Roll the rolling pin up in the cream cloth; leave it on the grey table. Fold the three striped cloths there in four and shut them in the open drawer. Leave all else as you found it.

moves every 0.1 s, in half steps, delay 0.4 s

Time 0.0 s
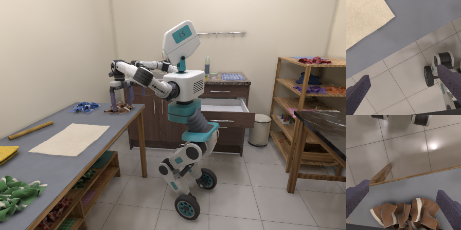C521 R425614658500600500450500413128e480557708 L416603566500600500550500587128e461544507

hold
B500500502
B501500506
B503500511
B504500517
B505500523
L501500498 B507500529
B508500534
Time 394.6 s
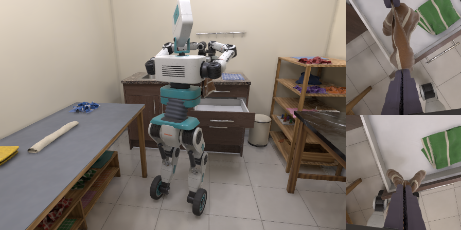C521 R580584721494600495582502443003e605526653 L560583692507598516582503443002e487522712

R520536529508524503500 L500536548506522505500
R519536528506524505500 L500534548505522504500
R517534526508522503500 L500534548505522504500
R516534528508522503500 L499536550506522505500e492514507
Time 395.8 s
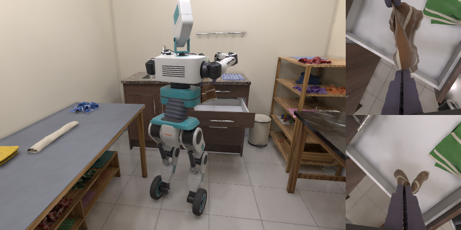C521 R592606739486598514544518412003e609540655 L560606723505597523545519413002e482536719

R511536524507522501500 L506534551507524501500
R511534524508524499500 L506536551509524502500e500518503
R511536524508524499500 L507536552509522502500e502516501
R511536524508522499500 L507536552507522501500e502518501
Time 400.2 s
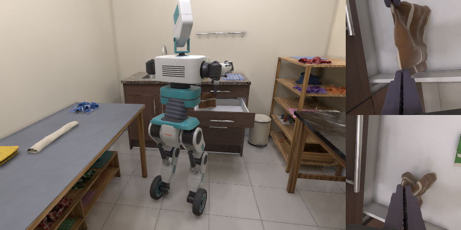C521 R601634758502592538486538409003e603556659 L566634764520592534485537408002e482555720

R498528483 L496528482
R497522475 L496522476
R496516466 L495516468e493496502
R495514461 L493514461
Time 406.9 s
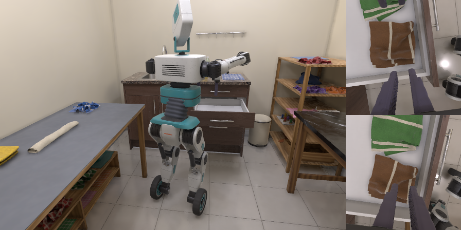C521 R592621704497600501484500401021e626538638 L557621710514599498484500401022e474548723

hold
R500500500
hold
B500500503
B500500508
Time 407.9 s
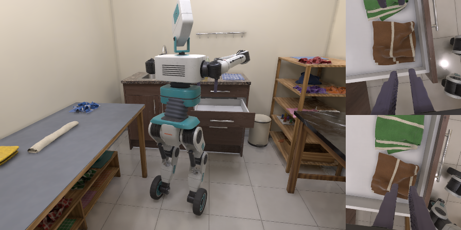C521 R590617706497600500486500401021e625536639 L556617711514599498486500401022e472545722

B500500542
R497500500 B500500547
B500500551
B500500556
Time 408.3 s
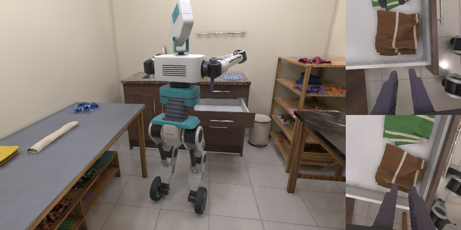C521 R583617712497600500493500400021e623536648 L548617715514599499493500400022e464545720

B500500560
L497500500 B500500564
B500500568
R499500502 B500500572
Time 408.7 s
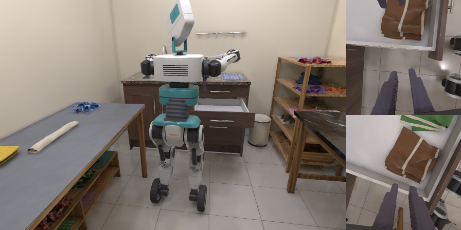C521 R565617723497600499509500400021e616536664 L530617720514599501509500400022e448545713

B500500575
B500500577
B500500579
B500500581
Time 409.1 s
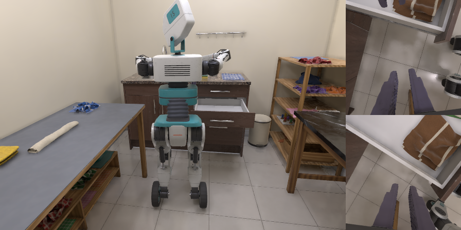C521 R541617733497600499529500404021e603536685 L507617723514599504529500404022e429545699

B500500583
B500500584
B500500584
B500500585
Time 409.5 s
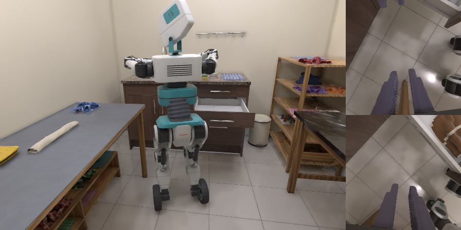C521 R514617738497600498548500412021e582536705 L483617721513599507548500412022e409545679

B500500585
B500500584
B500500583
B500500582
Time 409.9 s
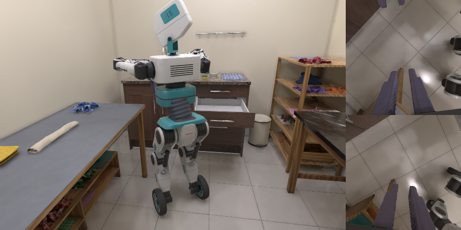C521 R477617735498600497571500430021e554536721 L452617710510599510571500430022e395545652

B500500580
B500500578
B500500576
B500500573
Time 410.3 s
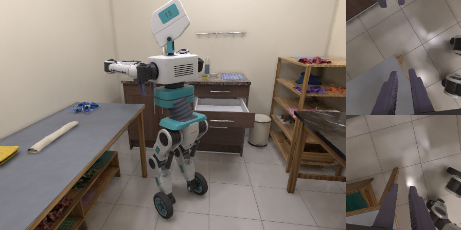C521 R445617723499600497587500450021e524536730 L428617692507599512587500450022e387545622

B500500569
B500500566
B500500562
B500500558
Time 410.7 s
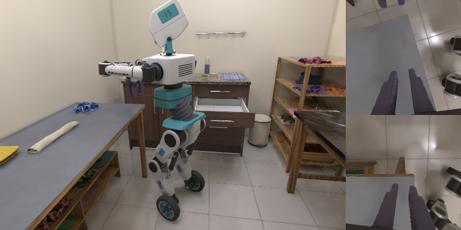C521 R423617708499600497595500469021e494536731 L412617674505599513595500469022e387545593

R502500501 B500500554
B500500549
L500500503 B500500544
B500500539
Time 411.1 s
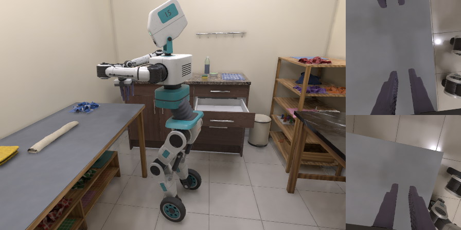C521 R404617689500600497599500489021e469536726 L400617654502599514599500489022e393545570

B500500534
B500500528
B500500523
B500500517
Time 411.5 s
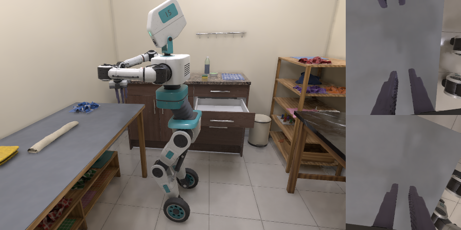C521 R392617671500600497600500506021e452536719 L394617636499599514600500506022e400545553

R500500503 L502500501 B500500511
B500500505
B506500501
B519500500
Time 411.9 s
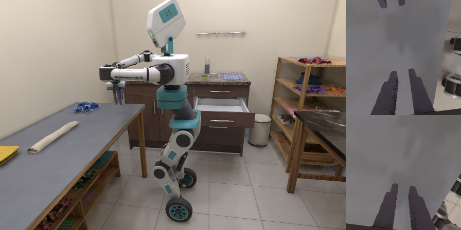C521 R388617662501600497599500514021e442536714 L392617627498599514599500514022e405545544

B535500500
L494504501 B546500500
B550500499
B545500499
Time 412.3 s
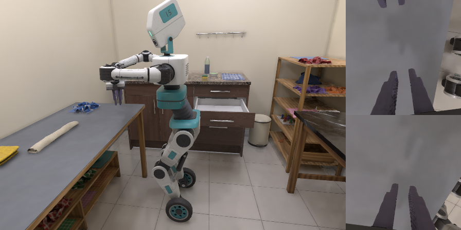C521 R385616660500600497599500516021e439536713 L391616626498599514599500516022e406545542

B533500500
B516500500
hold
hold
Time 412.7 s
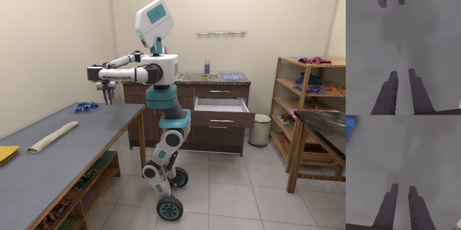C521 R365617664501600497599500516021e422536716 L371617629498599514599500515022e388545545

hold
hold
hold
hold
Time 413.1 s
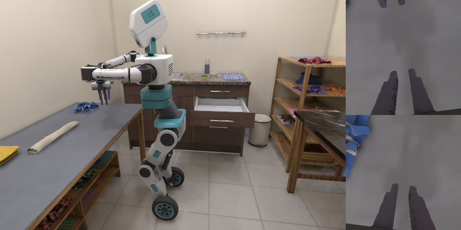C521 R359617665501600497599500516021e412536718 L365617630498599514599500515022e379545547

R487506513502504501500 L483506509499504504500
R473512527502508504495 L464512520499508507495
R462518539501510506500 L449518529499512512500
R453520547501512506491 L441520532499514514491
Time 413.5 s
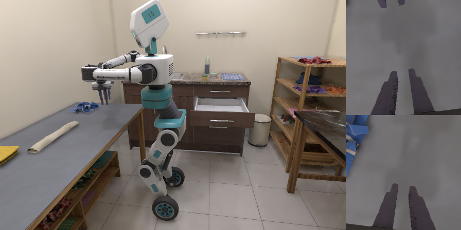C521 R359617665501600497599500516021e413536717 L365617630498599514599500515022e379545547

R447522555502514507500 L432522538499516517500
R441524558504516508497 L422526540498518519496
R440526560503516510500 L420526544497518520500e503512564
R439528561503516510500 L420526544495518522500e506510566
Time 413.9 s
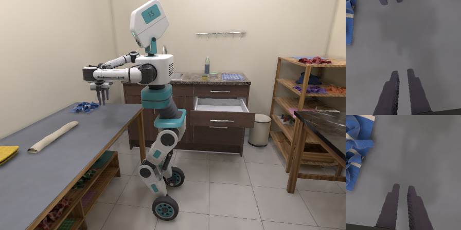C521 R353620671498600497600503509012e413537718 L356620635493599513599506508013e379546551

R440528560503516510500 L421528542497518520500
R444528555501514508492 L425528540496516518493
R447526547501512508500 L433528536496514518500
R455528541502510507500 L445528531496512515500
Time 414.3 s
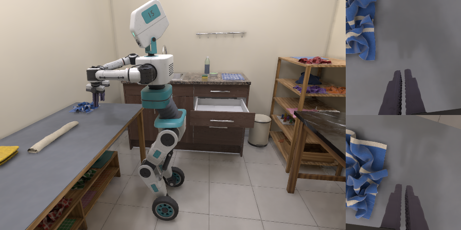C521 R340625684492600500600508498008e412542717 L340625643481597513598519495007e379550564

R468526528501508506500 L457524522497508510500
R478524518 L469522516498506509500
R484524510500502503500 L481522511
R490524503 L489524504
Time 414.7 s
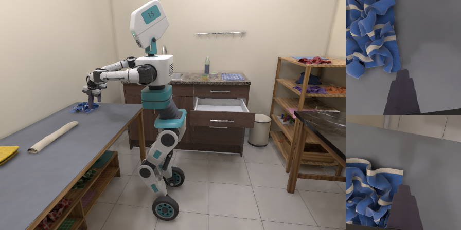C521 R328631696487599502598513488000e409548713 L325632652471595512594531483000e382555578

R494522501 L493522502
R497522500 L495522503
R497520500 L496518502
R497514500 L499514502
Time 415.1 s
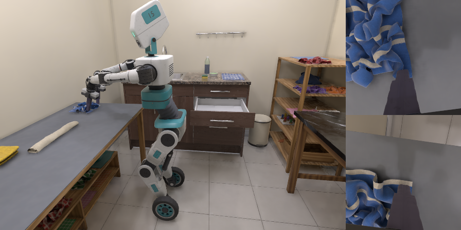C521 R324637699485599502598515485000e406553709 L319637654467594512591534479000e387560588

R497508500 L497508500
hold
hold
R506506499 L501508488
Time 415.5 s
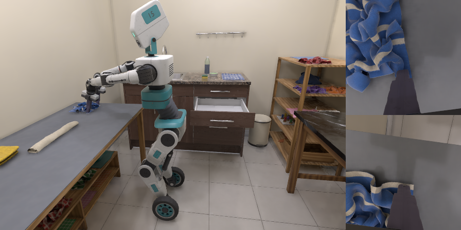C521 R323641699485599502598516485000e406556707 L318641655467594512591535479000e389563592

R512506497 L507508478498500499500
R521506496 L514508463e471486449
R529506495 L519508456495500496500
R532506495 L523508452
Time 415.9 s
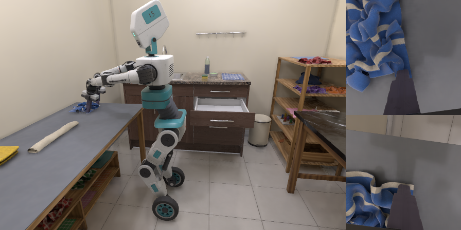C521 R323641699485599502598516485000e405556706 L318641655467594512591535479000e389563593

R534506496 L524508450497498495500
R534506496 L525508449495498493500
R535506494 L526508451
R535506494 L526508454495500496500
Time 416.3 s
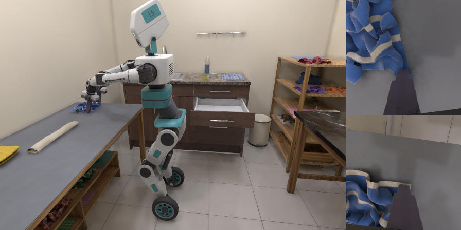C521 R326641699484599502597516485000e408554711 L320641649467594511591535478000e384560582

R536506493 L528508455497498495500
R539506493 L530508455495498493500
R542506492 L533508452
R543506491 L534508450497498495500e495488455
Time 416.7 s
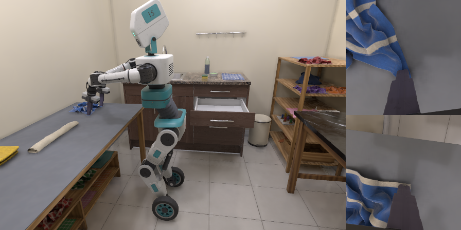C521 R332641698483599502597517485000e412551718 L325641640469595510592533478000e380558570

R544506489e516486518 L534508450497498495500e498488455
R546506488 L537508450495498493500e500490454
R546506488501502496500 L538508451496498492500e502492456
R544506489 L537508453498496493500
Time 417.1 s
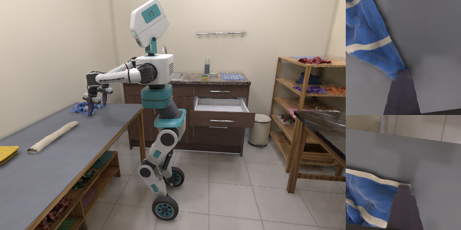C521 R340641696483599502597517485000e415549723 L331641632470595508592531477000e379556560

R543506488499500494500 L536506455497496495500
R543506488 L535506456495498493500
R540506488 L532508459497498495500
R539506490 L530506462497498495500
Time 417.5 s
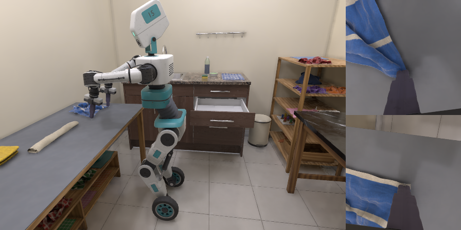C521 R348641694484599503597517484000e419546727 L338641623473596507594528478000e379554550

R536506490 L529506467497498495500
R529506492 L525506471
R525506494 L520506475498498496500
R519506495 L515506481
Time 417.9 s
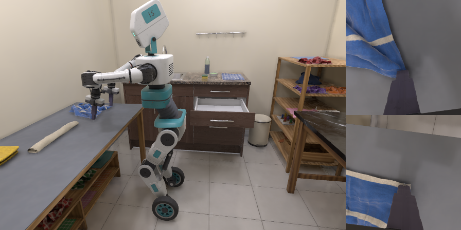C521 R356641691485599502598515484000e422545730 L344641614475597506595526480000e380553542

R515504497 L511506486497498498500
R511496499 L507498491
R506486499500500497512 L505488494497500498512
R497476500498500496500 L497476498499500494500
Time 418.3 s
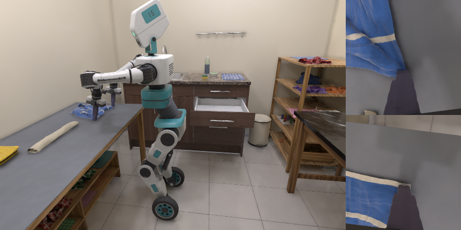C521 R361641689485599502598515484000e424544732 L349641609477597505595524481000e381552536

R492472501498500493535 L492472501497500490535
R488472503499500492500 L484474500497498485500
R483474502499500489540 L482476504496500482540
R483478502499500489531e489500489 L482478504498500483529e496488525
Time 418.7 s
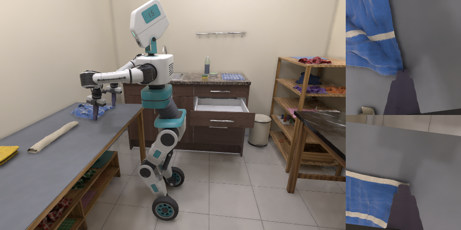C521 R363639689486599502598514484000e425544732 L350639608478598504596522481000e381551535

R488484503499500492500e484498485 L486484502498500486500
R494492501499500494500e490496490 L493490502499500492500
Re497494495
R500502500
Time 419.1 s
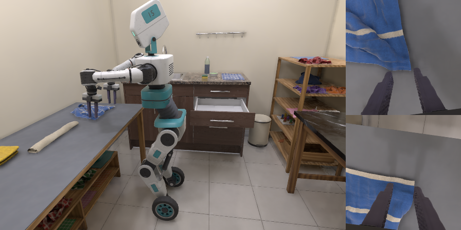C521 R360634690492600501598508484039e423542730 L347634608488599502597512481040e380549538

hold
L499500502500502500500
R496506502 L497506508498510499500
R493514502500500497500 L498514516498520496500
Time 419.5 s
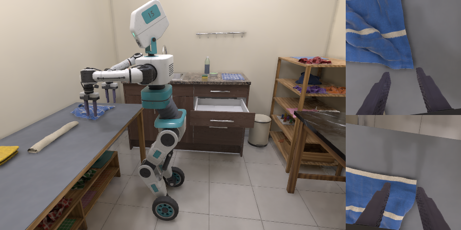C521 R358632690497600500599503484049e421541728 L345632608495600501598505481050e380548541

R492520501 L495520522498526496500
R492522501500500497500 L494520523499530494500
R492520501500500497500 L497520520499526494500
R494520501500500497500 L499520514500518497500
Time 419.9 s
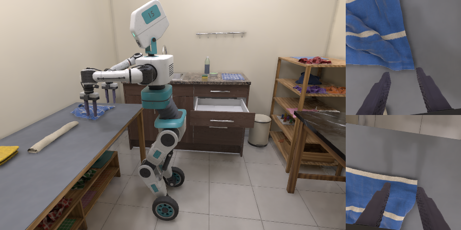C521 R358632690497600500599503484049e421541728 L345632609495600501597505478050e380549542

R497518500 L498520509500510500500
R500516500 L499518502
R500516500 L500516500
R500516500 L500514500
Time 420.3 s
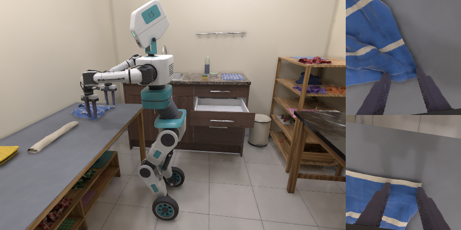C521 R356636690499600500599501484049e418544726 L344636614500600500591500458050e379553549

R499512502 L500512500
R499508502 L500508500
L500506500
R499506502
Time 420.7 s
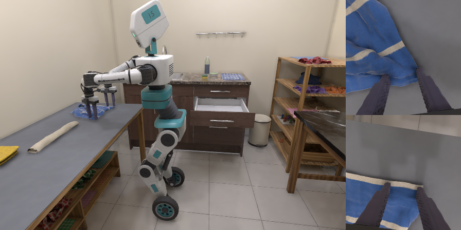C521 R356640690500600500599500484049e417546725 L344640615500600500589500454050e379555550

hold
hold
R499506502500500500493 L500506500500500500493
L499506502
hold
R497506500500500500504 L499506502500500500504
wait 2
R499506502500500500495 L497506500500500500494
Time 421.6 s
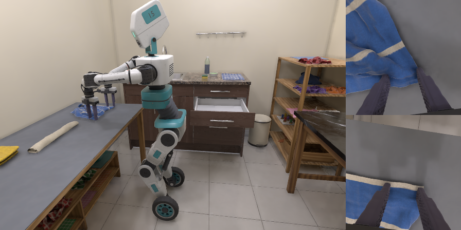C521 R356641690500600500599500484049e417547724 L344641615500600500589500454050e379556551

R496506502 L496506502
R494506501500500500490 L493506502500500500490
R492506501 L492506504
R493506502500500500494 L495506503500500500493
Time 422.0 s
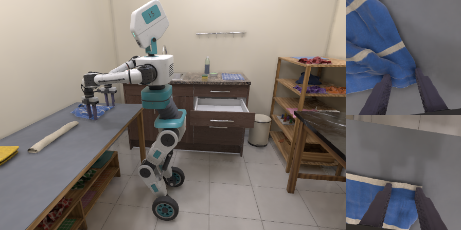C521 R356641690500600500599500484043e417547724 L344641615500600500589500454044e379556551

R492506501 L492506504
R494506501500500500495 L493506502500500500495
R492506501 L492506504
R493506502500500500494 L493506502500500500494
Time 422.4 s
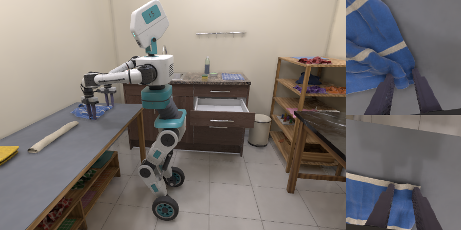C521 R355641690500600500599500484029e416547724 L343641615500600500589500454029e379556552

R492506501 L492506504
R493506502500500500495 L493506502500498500495
R492506501 L492506504
R492506501500500500495 L492506504500500500495e502496504
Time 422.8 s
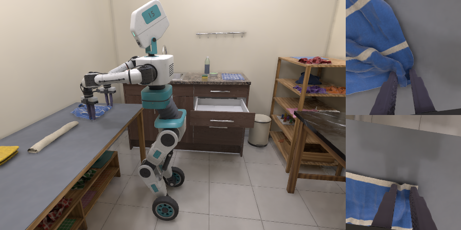C521 R354641690500600500599500484018e416548723 L342641616500600500589500454019e379556553

R490506503 L492506504
R492506501502500501497 L493506502502500501497
R492506501 L492506504
R492506501 L492506504
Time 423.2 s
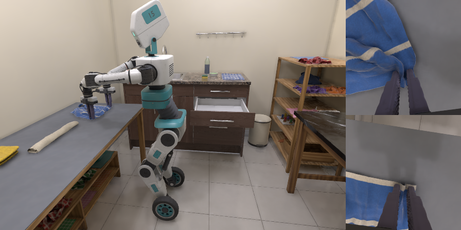C521 R352641691500600500599500484009e415548722 L341641616500600500589500454009e379556554

R492506501 L491506505
R492506501499500502500 L492506504
R490506503 L492506504
L492506504
